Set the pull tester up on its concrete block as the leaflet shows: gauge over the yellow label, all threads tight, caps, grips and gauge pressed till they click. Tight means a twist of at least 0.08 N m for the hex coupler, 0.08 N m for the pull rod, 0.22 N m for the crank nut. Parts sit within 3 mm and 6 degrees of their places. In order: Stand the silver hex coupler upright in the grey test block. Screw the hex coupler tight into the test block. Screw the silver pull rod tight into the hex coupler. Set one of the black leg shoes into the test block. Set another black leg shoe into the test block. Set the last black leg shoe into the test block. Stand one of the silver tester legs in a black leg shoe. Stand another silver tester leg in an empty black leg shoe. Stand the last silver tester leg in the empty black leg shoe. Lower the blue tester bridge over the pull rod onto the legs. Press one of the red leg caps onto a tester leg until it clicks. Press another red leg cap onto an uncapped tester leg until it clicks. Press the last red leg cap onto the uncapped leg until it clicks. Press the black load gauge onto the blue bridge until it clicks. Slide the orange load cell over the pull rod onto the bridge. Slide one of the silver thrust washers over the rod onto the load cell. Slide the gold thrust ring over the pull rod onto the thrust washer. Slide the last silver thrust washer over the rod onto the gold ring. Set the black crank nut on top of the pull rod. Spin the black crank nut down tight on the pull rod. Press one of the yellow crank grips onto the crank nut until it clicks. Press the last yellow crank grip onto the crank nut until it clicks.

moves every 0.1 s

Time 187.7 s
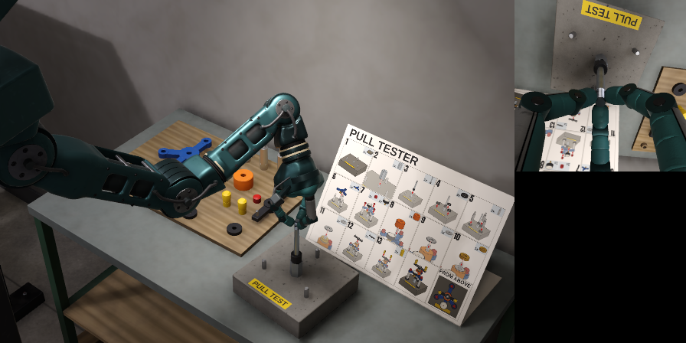C537 R517763555500600500450500586009t500487649i512507650m490506649e457722532

R492473515500473500500t500492501i506504501m494504500
R485486529500472500500t500483503i514508502m484509503
R479496540500471500500t500481503i516509502m480512504
R476499544500470500500t500487502i512507501m485509503
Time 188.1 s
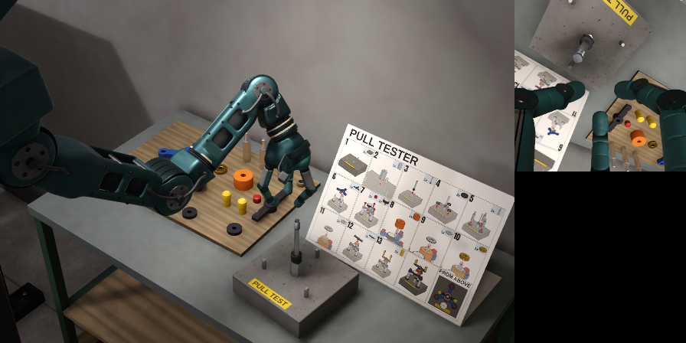C537 R511755568500600500416500555040t500470651i525514652m477513651e453724535

R473500544500470500500
R471499542500470500500t500497501m496502501
R469500541500470500500
R468500540501470500500
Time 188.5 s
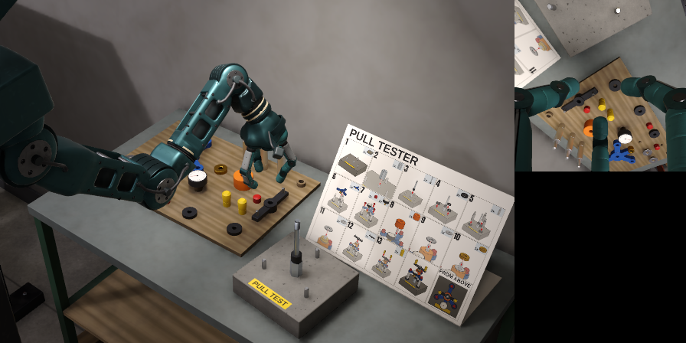C537 R498755585500600499401500514051t500466652i529517652m471517653e445726541

R465504539501470500500
R464510538501471500500
R468525532500475500500
R475541524500480500500
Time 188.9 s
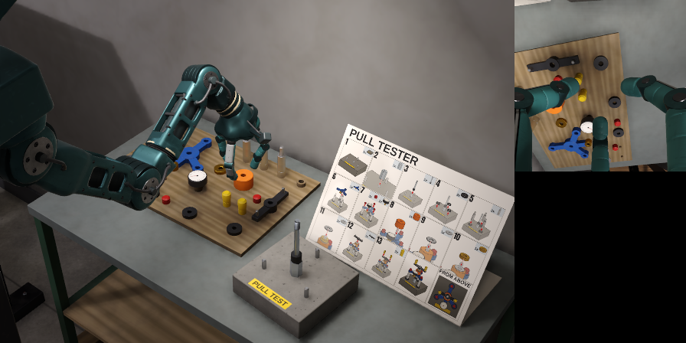C537 R485760599501600500402501478051t500466652i529517652m471517653e436729544

R484553514501488501500
R494559505501495501500
R499560500
R501558499
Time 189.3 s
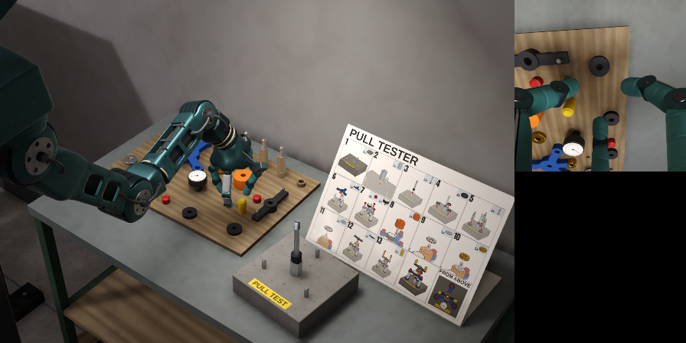C537 R481786603500600499406499466051t500466652i529517652m471517653e432733540

R501547499
R501534500
R500519500
hold
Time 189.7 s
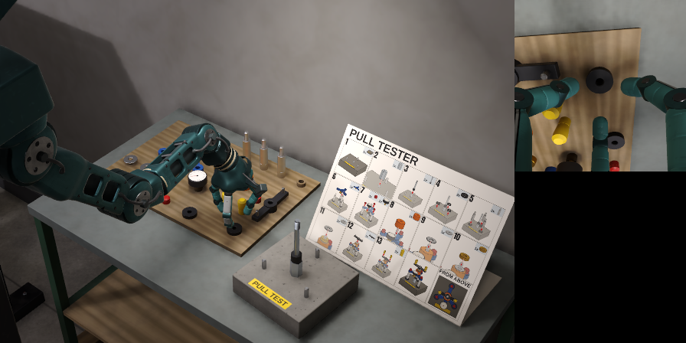C537 R481798603500600500406500467051t500466652i529517652m471517653e432734540

R500501499
hold
hold
hold
R501506500
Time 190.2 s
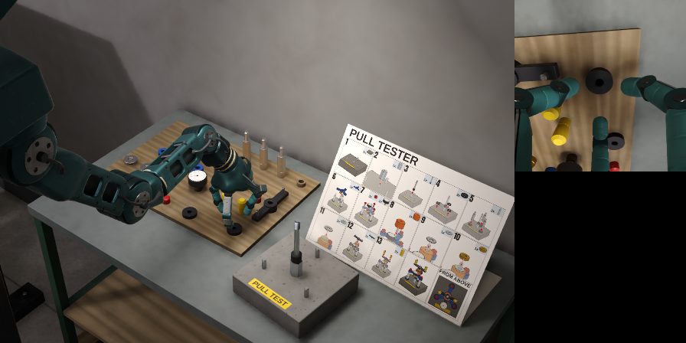C537 R481799603500600500406500467051t500466652i529517652m471517653e432734540

R501512500
R501517500
R501520501
R501519500
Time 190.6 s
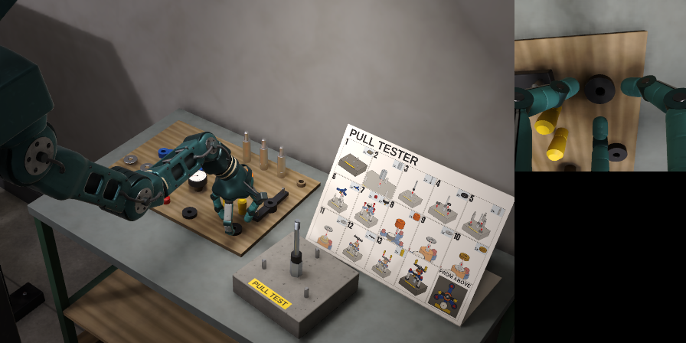C537 R482805603500600500406500467051t500466652i529517652m471517653e433732541

R501515500
hold
R500502500
Rm499501500
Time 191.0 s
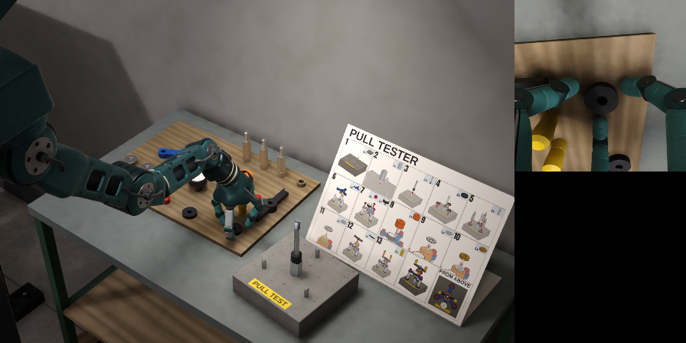C537 R482809603500600500406500467051t500466652i529517652m471517652e434731543

Rt500503500i498499500m502499500
Rt500505500i496498500m504498500
Rt500505500
Rt500505500i496498500m504498500
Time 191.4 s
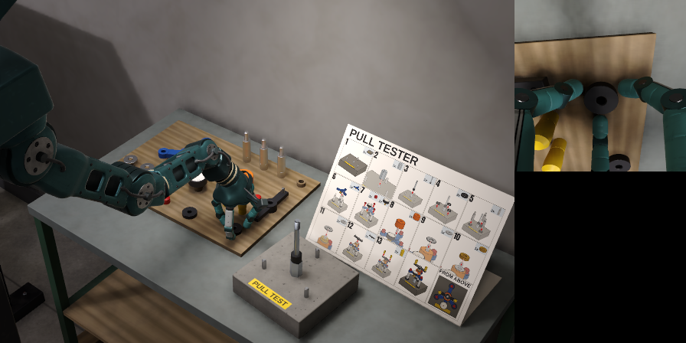C537 R482809603500600500406500467043t500471652i526515652m474515652e434731542

Rt500505500i496498500m504498500
Rt500505500m504498500
Rt500505500i496498500m504498500
Rt500505500i496498500m504498500
Rt500501500i501500500m501499500
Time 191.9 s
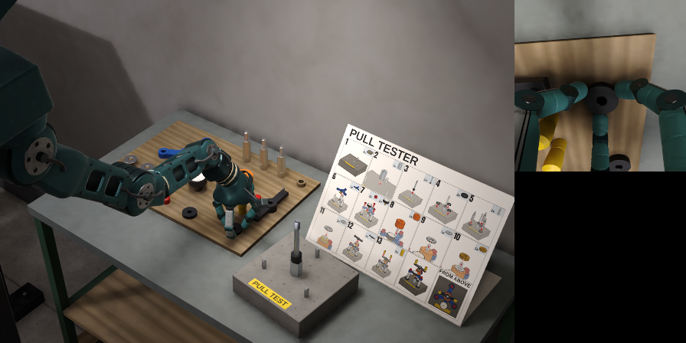C537 R482809603500600500406500467034t500476653i523513653m477513653e434731542

Rt500505498i494497498m506496498
Rt500510495i488493494m512493494
Rt500513494i483490492m517490492
hold
hold
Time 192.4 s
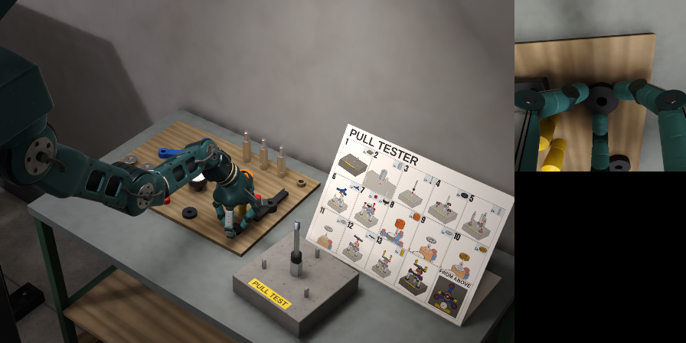C537 R482809603500600500406500467031t500477652i521512652m479512652e434731542

R500492500
R503483499
R512474497
R522470492500501500500
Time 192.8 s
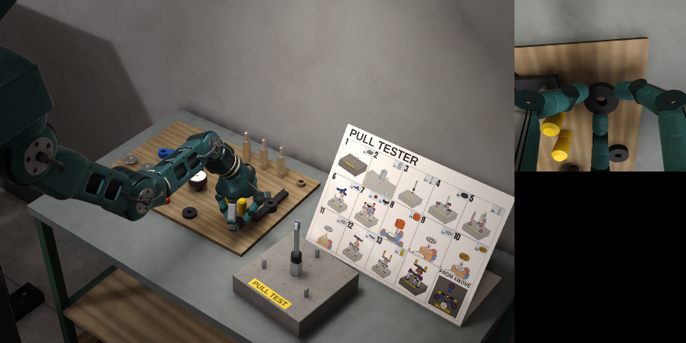C537 R484803602500600500406500467031t500477652i521512652m479512652e433733541

R534469486
R543470482500501500500
R546470478500501500500
R546470477500502500500
